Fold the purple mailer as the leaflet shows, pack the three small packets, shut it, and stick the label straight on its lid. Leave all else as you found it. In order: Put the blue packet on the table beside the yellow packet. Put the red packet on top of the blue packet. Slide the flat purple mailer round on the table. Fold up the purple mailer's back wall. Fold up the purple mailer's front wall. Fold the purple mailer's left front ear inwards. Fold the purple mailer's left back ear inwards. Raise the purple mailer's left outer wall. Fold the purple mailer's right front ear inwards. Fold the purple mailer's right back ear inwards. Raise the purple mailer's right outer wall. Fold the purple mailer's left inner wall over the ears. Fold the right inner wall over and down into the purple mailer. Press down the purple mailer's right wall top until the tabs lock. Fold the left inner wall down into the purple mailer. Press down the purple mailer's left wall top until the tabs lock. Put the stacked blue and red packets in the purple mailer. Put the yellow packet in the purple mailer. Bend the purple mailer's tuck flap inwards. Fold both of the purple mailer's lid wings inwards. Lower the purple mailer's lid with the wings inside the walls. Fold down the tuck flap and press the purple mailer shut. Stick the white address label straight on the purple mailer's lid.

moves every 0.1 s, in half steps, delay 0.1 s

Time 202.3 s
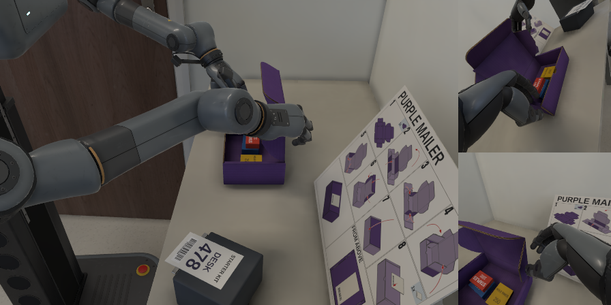C536 R526613418506579561599487507037t516520623i526573624m506574624r485573621e429573331 L498636478511599492432513572025t517473623i525432625m506432624r486432621e402571541

R492506463500500500500t500506500i500496500m500495500r500494500e480482473 L517456526480480515500m500478502
R464506462m500495500r500494500e460484469 L530442545468470517500m500511497
R435504471490492497500i500495500m500495500r501494500e456478464 L535448558462464519500m500520496e499480515
R418506488475476489500t501500500i500499500m500499500e470466462 L540454562460462520500m500518497
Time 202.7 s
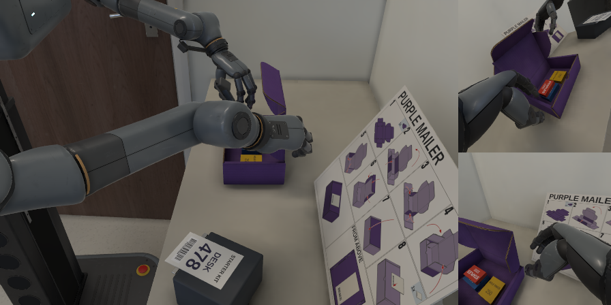C536 R523615409506579561599487507032t516523623i526571625m506571624r485570621e423569324 L502628483503597478421516559045t516479623i526427625m506408628r485427621e402567545

R415512506463464485500t501503500i500498500m500499500 L551464557460462520500m500509498
R418518513461462486500t500500501i500498500m500498500 L565476541460462518500
R432526525461462486500t500502500m500499500 L572484524465466516500
R452538544461462486500t500508498i500495499m500497499 L573486509475474513500
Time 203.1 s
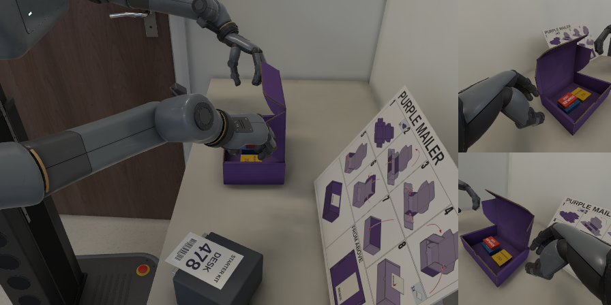C536 R505617409503591542593482533027t517525623i526569625m506569624r486568621e418562317 L513619494500586449406517528036t516479623i526427625m506427625r485427621e404567545

R470544561461462484500t500501500i500499500m500499500 L569488491486484507500
R481548568461462484500 L561492473494492502500
R489548554469470489500 L542494473
R496542525485486494500i500501500 L518498483500500500500
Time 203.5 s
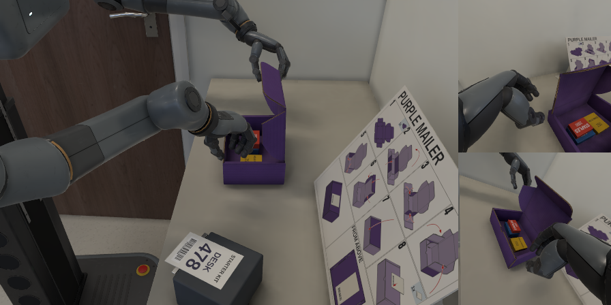C536 R497627420506599513577487562023t517527623i525566624m506567624r486568621e427567323 L528616492502579438402513513036t516479623i526427625m506427625r485427621e415571540

R498538505
R496536499
R497528499
R499516498
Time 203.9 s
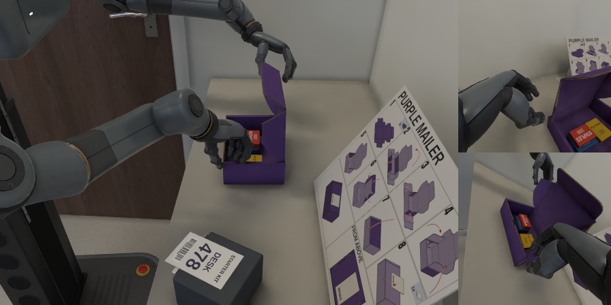C536 R496635423508599507572489568025t517526624i525567624m506567624r486568621e428571328 L530615490502579438402513513036t516479623i526427625m506427625r485427621e417571538

hold
R499514496m500502502
hold
Rm500503503 L505500496t500505500i500495500m500495500r500495500
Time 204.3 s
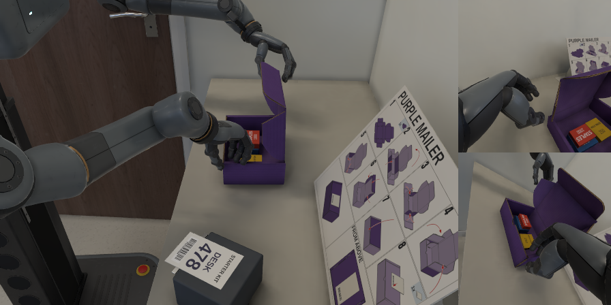C536 R497636424510599508572488568024t517526624i525567624m506566623r486568621e428571328 L530615490502579438402513513036t516479623i526427625m506427625r485427621e417571538

Rm500503503 L511500488501500502500
Rm500504504 L515500482
L517502482501500502500m500499500
Rm500505504 L518500483501500502500
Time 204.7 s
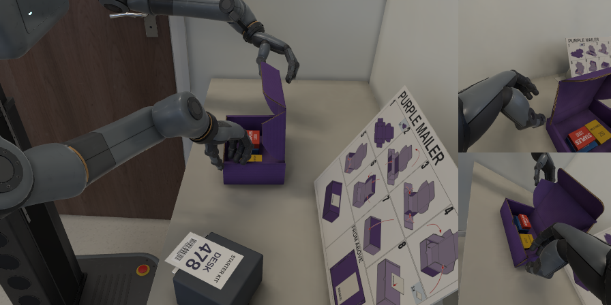C536 R497636424510599508572487568024t517526624i525567624m506565623r486568621e428571328 L531615488502579438402512513045t516484623i526423625m506422625r485423621e419571537

Rm500506504 L518500483
L510500480501500502500
Rm500506504 L499500477
Rm500507504 L492502475
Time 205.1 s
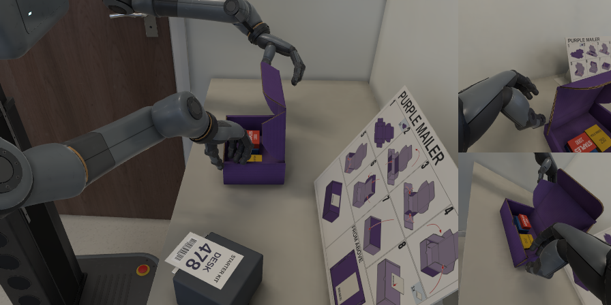C536 R497636424510599508572487568024t517526624i525567624m506565624r486568621e428571328 L534615484500579439402511513045t516484623i526423625m506422625r485422621e423572535

L489502474
Rm500508504 L491502473
L494502470t501500501
Rm500509504 L498502469t502500501
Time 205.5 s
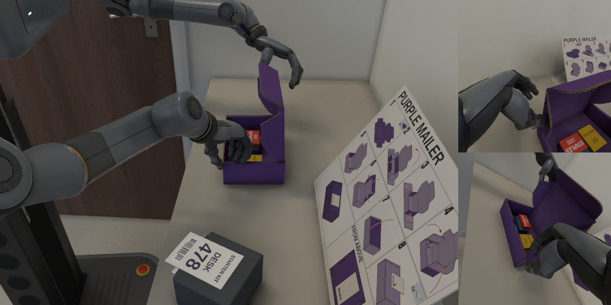C536 R496635424510599508572487568024t517526624i525567624m506566624r486568621e428571328 L532615479500579439402511513045t515484623i526422625m506422625r485422621e421573534

L500502468
L502502468t503499500
Rm500510504 L504502467
L500504468t502494500i499506500m500506500r501506500
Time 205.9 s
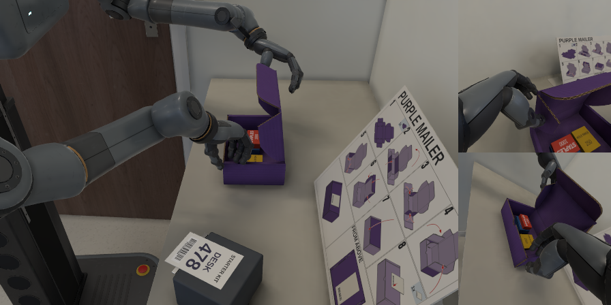C536 R497635423510599508572487568024t517526624i525567624m506565624r486568621e428571328 L531615473500579439402511513045t515484624i526423625m506422625r485422621e422575532

Rm500511504 L494504475t501489500i499512500m500511500r501512500
Rm500511504 L491504486498500501500t501500500i499512500m500512500r501512499
Rm500511504 Lt501499499i500499499m500498499r500503499
Rm500512504 L501502497t502497499i500497499m500495499
